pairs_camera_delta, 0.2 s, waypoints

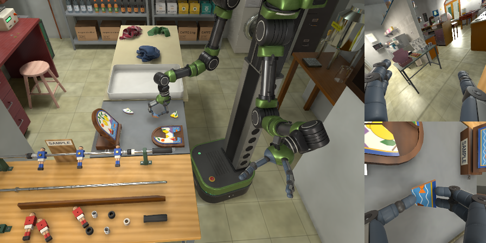R -172 -42 1495, -49 81 32, -82 -30 -48, 31, tips 0 -24 129, 12 25 131, -12 24 130. L 248 184 717, -57 68 -47, -71 -13 69, 126, tips 0 75 145, 12 -74 147, -12 -74 147. Base. Camera 1082, 4 -71 -70

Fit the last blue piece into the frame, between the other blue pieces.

R: position x=+21 y=+12 z=-13 rotation rx=+9.5 ry=-17.1 rz=-8.5 grip=-15 thumb thumb_x=+0 thumb_y=+5 thumb_z=-3 index index_x=+0 index_y=-5 index_z=-2 middle middle_x=+0 middle_y=-4 middle_z=-1 | L: position x=+0 y=+0 z=+0 | base forward=+0 left=+0 turn_left=+0.0
